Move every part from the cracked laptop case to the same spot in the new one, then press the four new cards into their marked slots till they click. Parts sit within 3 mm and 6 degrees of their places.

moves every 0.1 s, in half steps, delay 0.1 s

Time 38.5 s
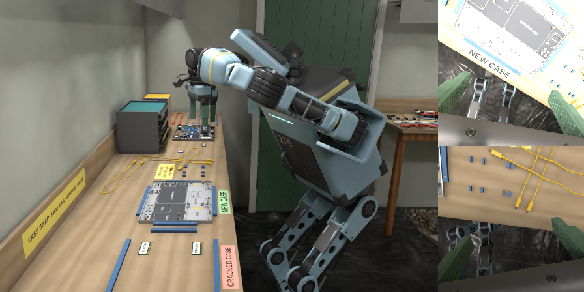C516 R486594670501600501460500592110e520540739 L481578583500600500460500592110e533540529

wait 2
R497500503
R495500507500502500500
R491500511501504502500e508496503
R486498517503504503500e514488501
R484498521503504503500e517492504
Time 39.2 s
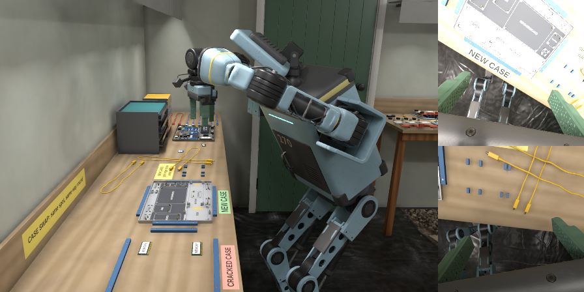C516 R485594672500600501462499593110e520540740 L481578583500600500460500592110e533540529

R481500527503506503500e516498507
R479500534503508503500e519496507
R477498541503508503500e523494509
R475500545503510503500e526494509
R475500550502510506500e529498509
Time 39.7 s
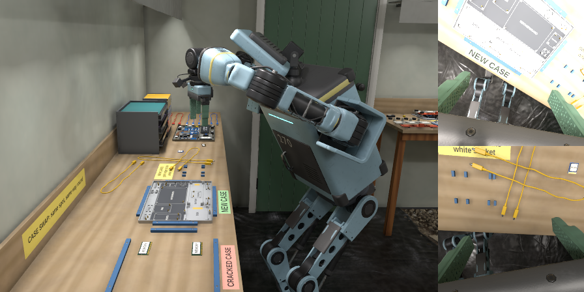C516 R479594681497600503468496595110e525539742 L481578583500600500460500592110e533540529

R478502558502512506500e533500511
R479502565504514505500e534500513
R480504569503514503500e533502511
R483506575503514503500e537506513
R488508578503514503500e539510514
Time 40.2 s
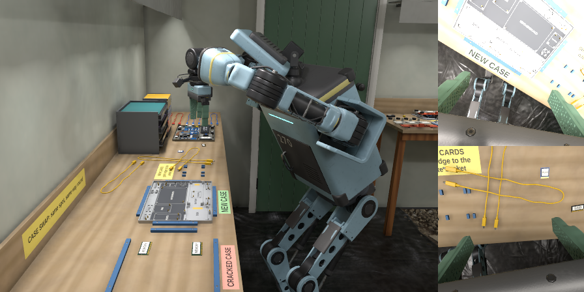C516 R473595698494600505480494598110e534539745 L481578583500600500460500592110e533540529

R494510582503514503500e540512513
R499514582501516502500e540514513
R503520584500516500500e541518515
R509522584500514500500e540520513
R513526581500514500500e537524513
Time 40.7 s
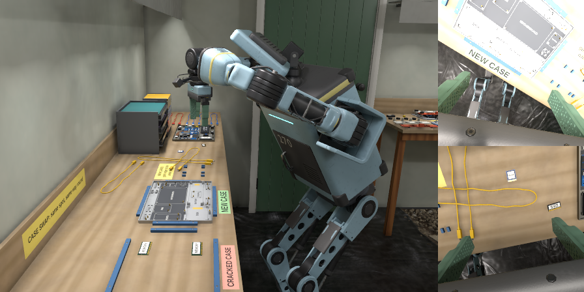C516 R472599721493600506495493600110e545543749 L481578583500600500460500592110e533540529

R517530575499514498500e537526513
R521534571499512498500e533528511
R525538566497512497500e532528510
R524538559497510497500e528526508
R524538553497508497500e526524506
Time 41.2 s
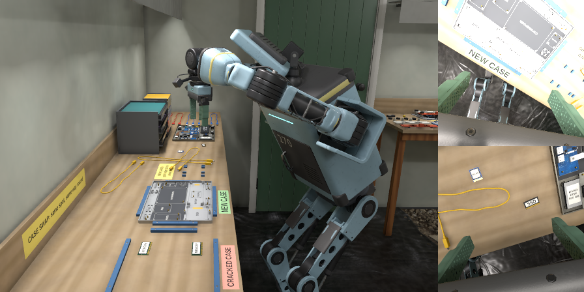C516 R478608740496600504507496600110e555550752 L481578583500600500460500592110e533540529

R525538545497508497500e524526506
R524536537497508497500e518528506
R522532532497506497500e517524504
R519528526497504497500e513518502
R516524518497504497500e510514502
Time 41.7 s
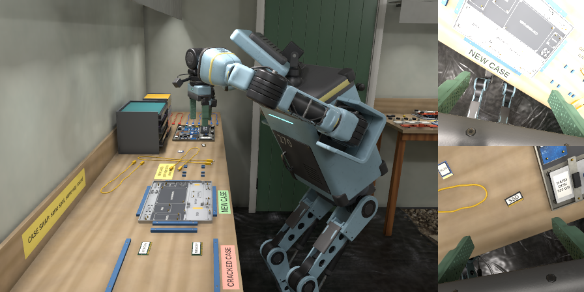C516 R484618751498600501513499599110e561558754 L481578583500600500460500592110e533540529

R512518514e507512502
R508512509499502498500e504508502
R504506505e503502500
Re500502500
hold
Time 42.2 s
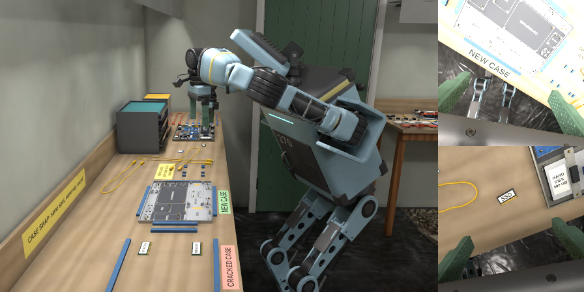C516 R486622754500600500515500599110e563560754 L481578583500600500460500592110e533540529

hold
hold
R503502516500500500460 L509504489500498500500
R504502536500500500460 L522510476500496500500
R506502563500500500460 L537516458500494500500
R509504587 L550520442500490500500
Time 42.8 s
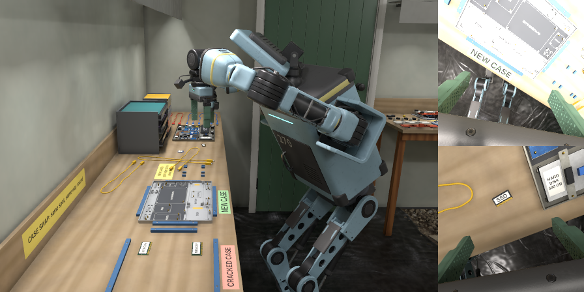C516 R487622758500600500515500599110e564560754 L484579581500600500459500591110e534541526

R510506602 L559522434500488500500
R511508606e484514503 L564524430500488500500e552510416
R511514606503500500460e475518505 L564526427500488500500e559510421
R510518604503500500460e467518504 L564526427500488497500e563514423
R509522603503500500460 L564526427500488497500
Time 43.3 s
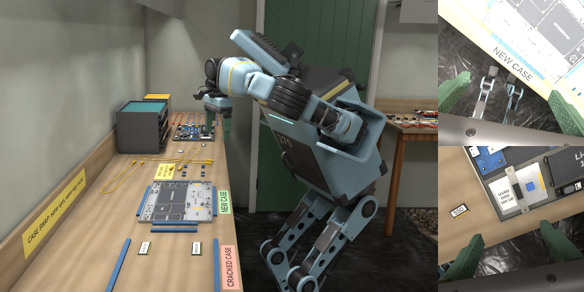C516 R489624784500600499515501599072e560563755 L500585563499600500449499586110e547544504

R508526599502500499466 L564526427499488498500
R507530579 L565526429499488498500
R506532556 L565526429500488500500e580526442
R503528531 L564526427500488500500e586524447
R499522511 L564526427499488498500e590528452
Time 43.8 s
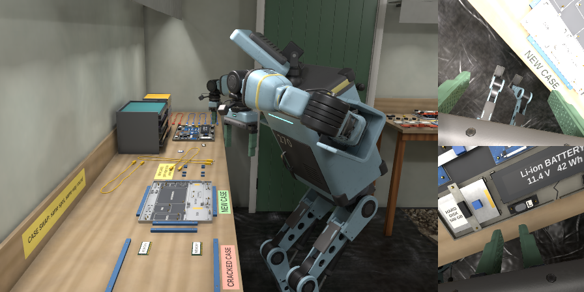C516 R491631807500600499515501599023e547569755 L518593543499600500440500580110e568550486

R498514501 L564526427500488497500e591534459
L564526427500490497500e595534466
L564526427500490500500e601534474
L564526427498488501500e604540480
L564526427499488498500e602538490
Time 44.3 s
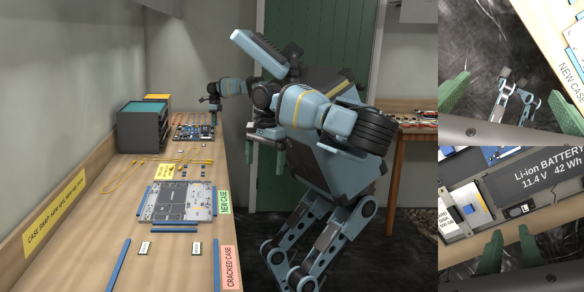C516 R491635809500600500515500599023e546570755 L536600523500600500432499573110e594559475

L562526428499488498500
L562526431499488498500
L558524435499488498500
L547530450500492500500
L531534466500494500500
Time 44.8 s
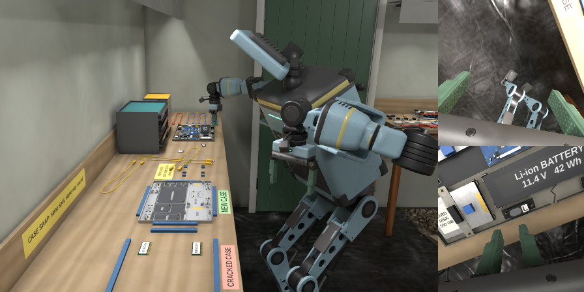C516 R491634809500600500515500599023e546570755 L553608504500600500424500565110e622570475

L516530481
L503520495
L500510500
hold
hold
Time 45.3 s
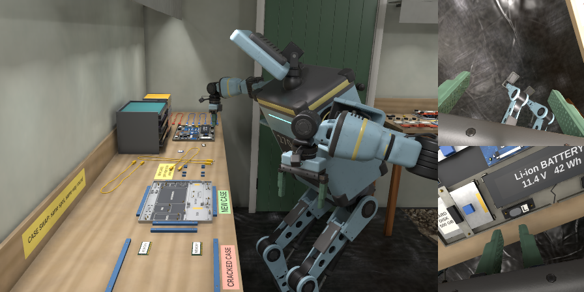C516 R491635809500600500515500599023e546570755 L557614499500600500422500563110e629574477

hold
B500498501
B499493503
B498488505
B498483506
B497479508
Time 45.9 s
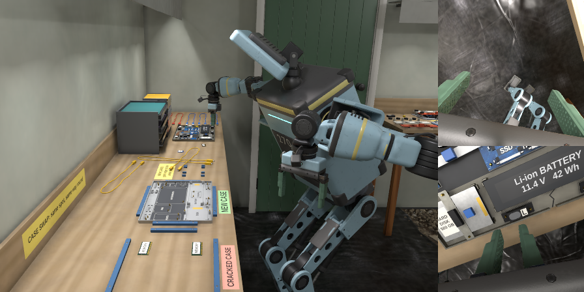C516 R489634810500600500514500599023e544570758 L558614501500600500421500562110e630574480

B496475510
L500500500 B496471511
B496469512
B496466513
B496465514
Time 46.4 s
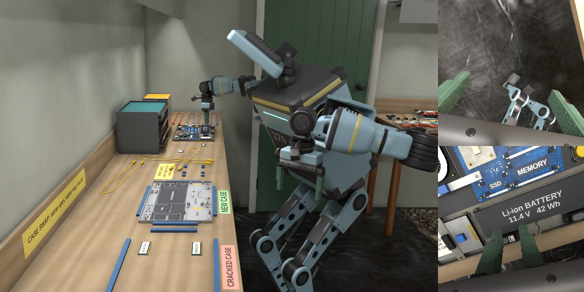C516 R478634820500600500510500599023e535570769 L558614514500600500419500559110e631574495

B495464515
B495463515
B495463514
B495465513
B496467513
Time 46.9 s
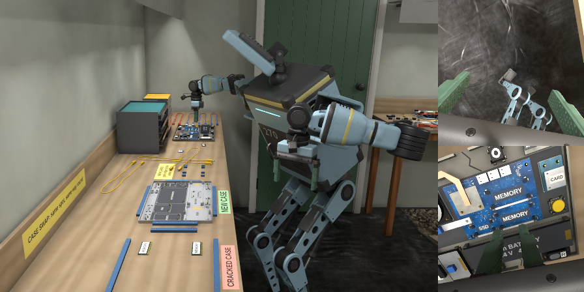C516 R461635833500600500505500600023e521570785 L558614532500600500416500554110e632574517

B496468513
B496471512
B497475510
B497479508
B498483506
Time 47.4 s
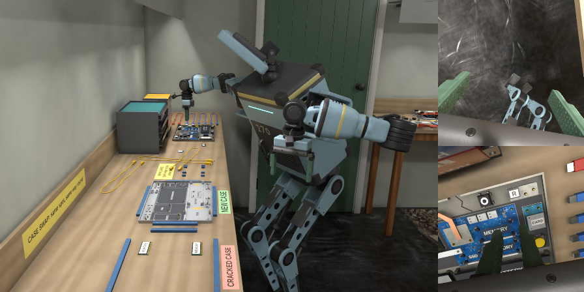C516 R447635843500600500500500600023e509570798 L558614546500600500414500550110e633574534

B498488505
B499492503
hold
hold
hold
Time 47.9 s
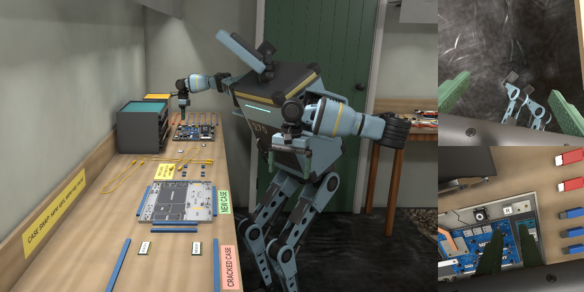C516 R442635846500600500498500600023e504570802 L557614552500600500413500549110e632574541

hold
hold
R487504500
R477508501
R474522501
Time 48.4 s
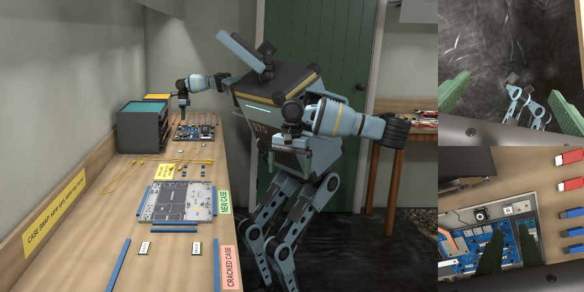C516 R441635846500600500499500600023e503570802 L557614551500600500413500549110e632574541

R480534501
R487536500
R497532500
R500524500
R500520500
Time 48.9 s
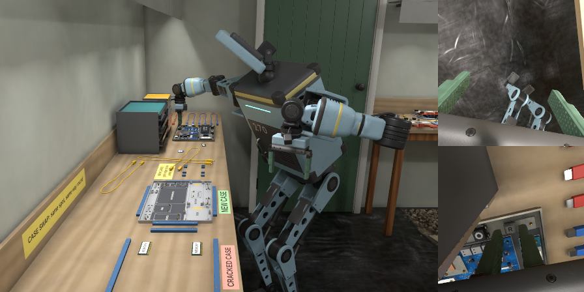C516 R437643846500600500499500600023e497574800 L557614551500600500413500549110e632574541

R500516500
R500512500
R500506500
hold
hold
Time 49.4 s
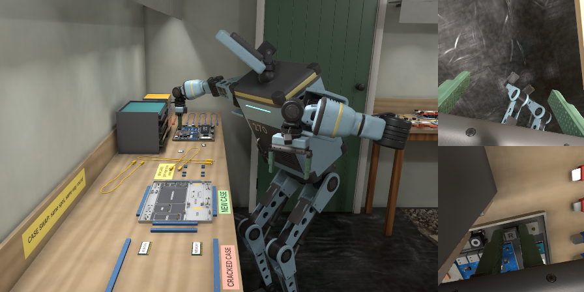C516 R437647846500600500499500600023e496575799 L557614551500600500413500549110e632574541

R501500502500500500490
hold
hold
hold
hold
hold
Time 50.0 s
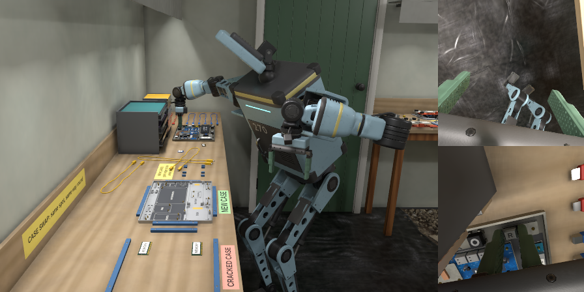C516 R437647846500600500498500600018e496575799 L557614551500600500413500549110e632574541

hold
hold
R500488500
R499474498
R500460494
R501452483
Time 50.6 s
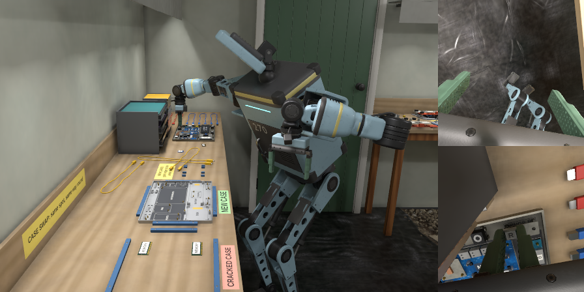C516 R437643846500600500499500600017e496574799 L557614551500600500413500549110e632574541

R504464455
R506480427
R507488410497498500500
R507490400
R507490394e542488506
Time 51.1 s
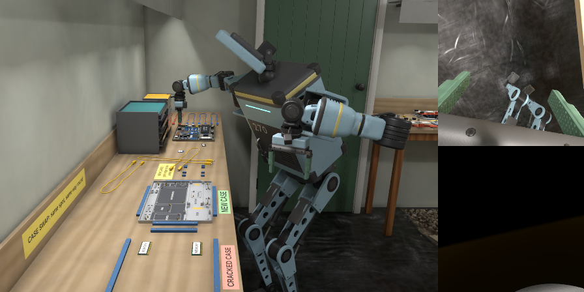C516 R438635829500600500498500600017e508568803 L557614551500600500413500549110e632574541

R506490390
R506492390
R504494391
R504494391
R506494393e497500500
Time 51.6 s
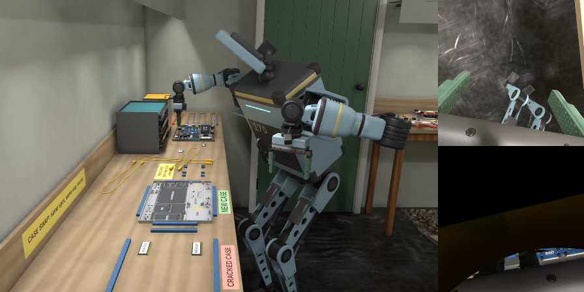C516 R440633799500600500498500600017e516564804 L557614551500600500413500549110e632574541

R504494391e489506499
R502494391e480506498
R502494391
R503494392
R504496391
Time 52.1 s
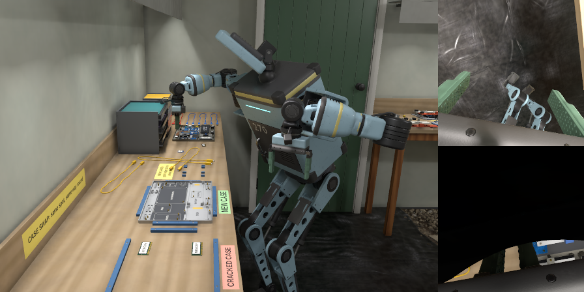C516 R441631770500600500498500600017e511564803 L557614551500600500413500549110e632574541

R503498392
R501498394e440522485
R503496392e432528479
R502496391
R500498392
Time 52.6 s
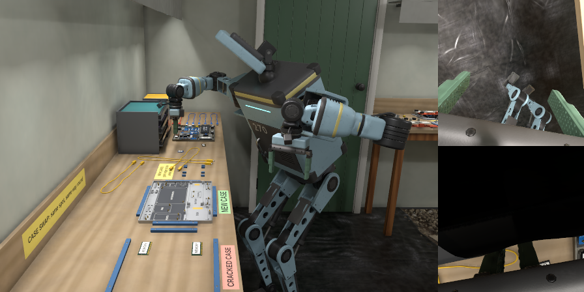C516 R443630740500600500498500600017e495569799 L557614551500600500413500549110e632574541

R500500392
R500500392498498501500
R500500392
R500500392
R499500393e421528417
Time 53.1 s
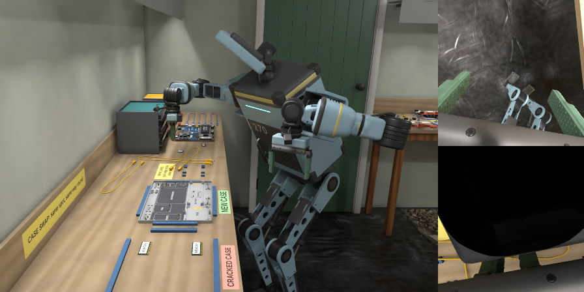C516 R443630711500600500497500600017e472577785 L557614551500600500413500549110e632574541

R497500392e428522412
R497502392499500498500
R499504393
R499502393
R499502393
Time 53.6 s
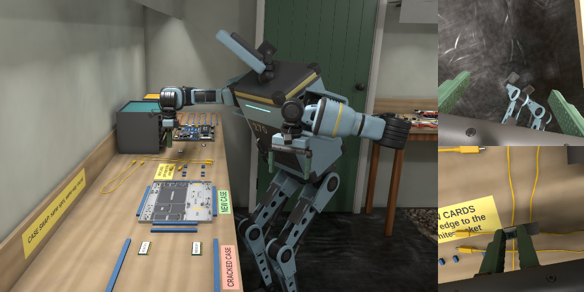C516 R442630681501600500497500600017e453585760 L557614551500600500413500549110e632574541

R496504393e467508399
R496504393
R496504393
R496506393
R494506392
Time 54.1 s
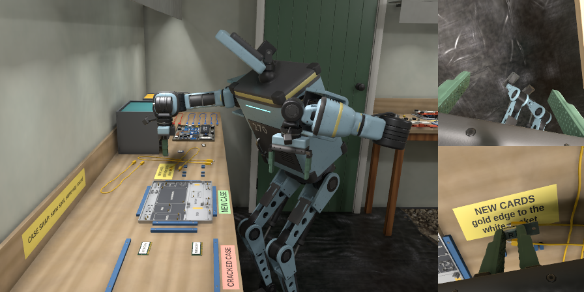C516 R441631651501600500497500600017e445588731 L557614551500600500413500549110e632574541

R494506395
R494508395
R493508393498498501500e518492398
R491508394e525488397
R491508397e534486398
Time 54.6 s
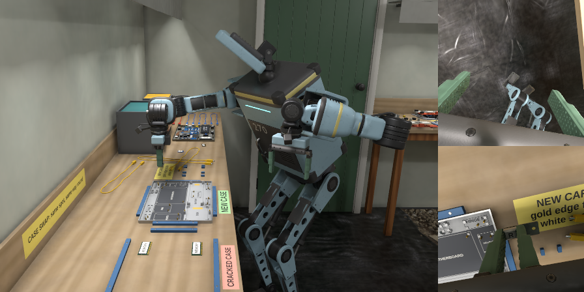C516 R440633622501600500496500600017e447588701 L557614551500600500413500549110e632574541

R493514411
R494522434
R493526458
R496524483
R499516496
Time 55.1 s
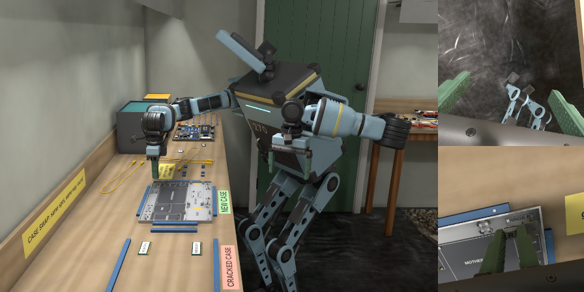C516 R439638603500600500496500600017e456587679 L557614551500600500413500549110e632574541

hold
hold
R498502501
R500510503
R502518506503500500500
R504520505
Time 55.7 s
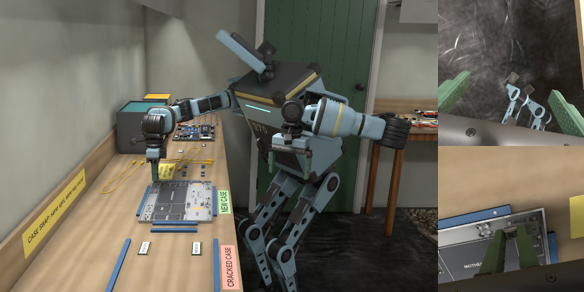C516 R438640603500600499496501600017e456588679 L557614551500600500413500549110e632574541

R501518502
R500514500
R500512500
R500512500
R500510500
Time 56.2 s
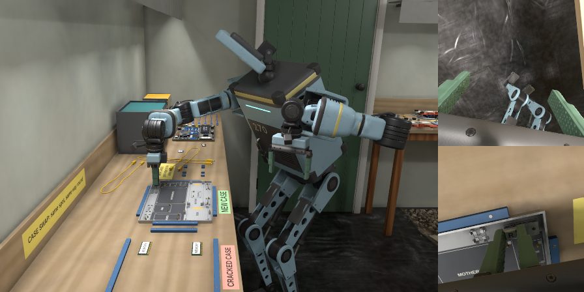C516 R439645604500600501496499600017e457590679 L557614551500600500413500549110e632574541

R500506500
hold
hold
R501500502500500500510
R501500502500500500506
R500500500
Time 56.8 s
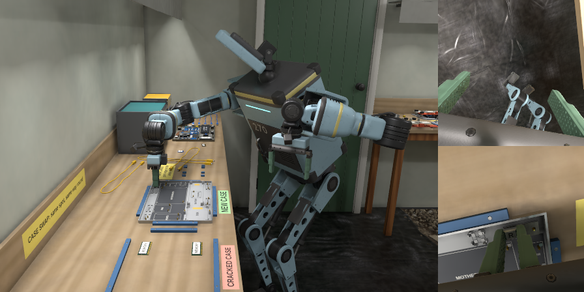C516 R439646604500600501496499600020e457591679 L557614551500600500413500549110e632574541

hold
R500494500
R500484500
R500468503
R501454507
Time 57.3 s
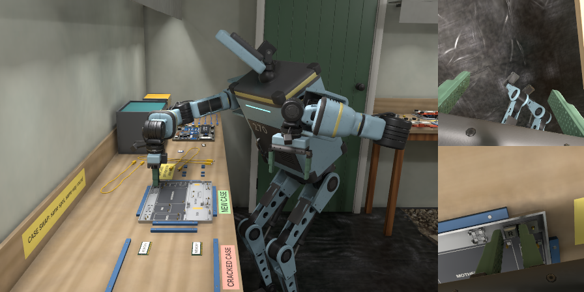C516 R439645604500600501496499600023e457591679 L557614551500600500413500549110e632574541

R506454529500496500500
R513472565500488500500e461490575
R517484594500482500527e456502603
R519490605502480499500e463506608
R519492605502480499500
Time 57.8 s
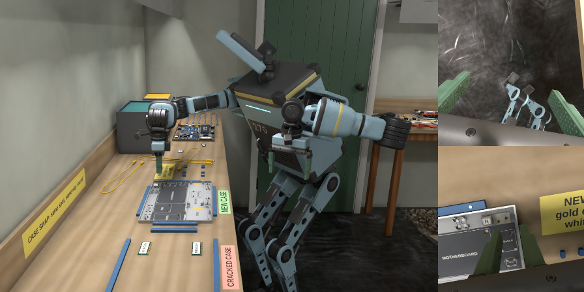C516 R441636617499600500488500599033e449588693 L557614551500600500413500549110e632574541

R520494604502482499500
R519492605500482497500
R517492606500480497500
R516494605502480499500
R516496605502480499500
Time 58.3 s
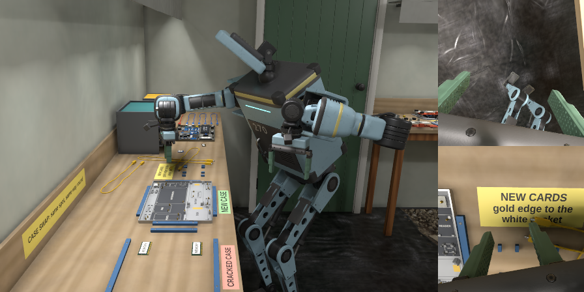C516 R446633645500600500470500596050e444589722 L557614551500600500413500549110e632574541

R514496606500482500500e516486608
R516496608500482500500
R514496606502480499500
R513496605502480499500
R510496604502482499500
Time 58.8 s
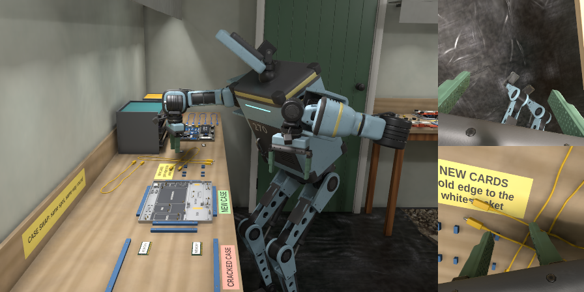C516 R450632675500600500454500589050e449586751 L557614551500600500413500549110e632574541

R510496604502482499500
R510498607500480500500
R507498604500480500500
R507498604502482499500
R507498604502482499500
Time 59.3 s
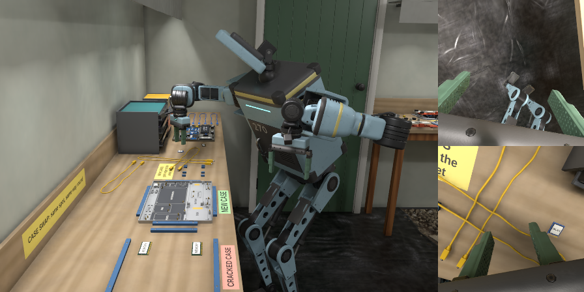C516 R453631704500600500438500579050e467580780 L557614551500600500413500549110e632574541

R506498605501482502500
R504498607501482502500e604466564
R506500608502480499500
R504500607500480500500
R504502607500482500500
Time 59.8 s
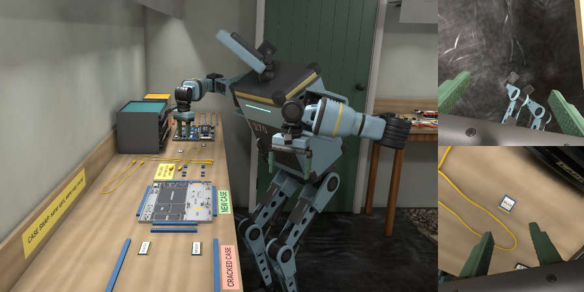C516 R454631732500600500425500566050e494570798 L557614551500600500413500549110e632574541

R503502605502482499500
R500500605503480500500e581482515
R501502607501480502500e572490507
R501502607500480500500e561492503
R499502606500480500500e551492501
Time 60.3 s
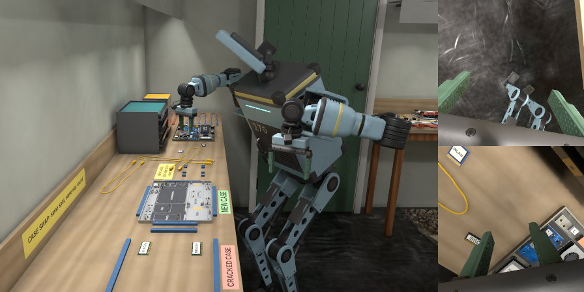C516 R455631762500600500415500552050e518563804 L557614551500600500413500549110e632574541

R497504605503480500500e537496500
R499506606503480500500e533502501
R499506606500480500500
R497506605500482500500
R496504606503482500500
